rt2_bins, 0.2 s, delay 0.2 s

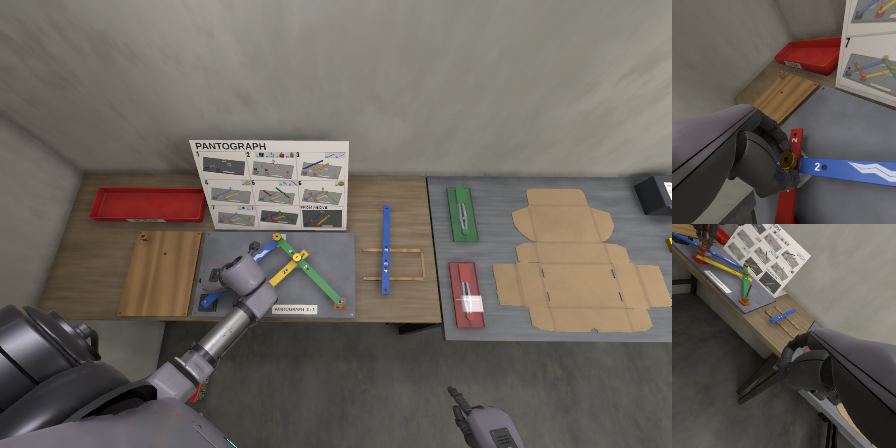R 251 -270 166, 0 0 -100, 70 71 0, 0, tips 33 78 95, 26 110 121, 5 40 64, -11 37 59, -27 36 54. L 191 395 48, -1 -1 -100, 40 -92 0, 29, tips 16 -24 124, 22 -69 125, 5 -68 125, -12 -42 58, -28 -39 53. Base. Head 35 68. Camera 207 33 939, 31 22 -93, 57 -82 0

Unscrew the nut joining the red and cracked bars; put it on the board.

0 128 128 128 128 128 128 255 128 128 128 128 128 128 128 128 128 128 128 128 128 128 128 128 128 127 128 128 44 181 128 128 128 128 128 128 128 128 128 128 128 130 128 128 129 128 128 128 128 128
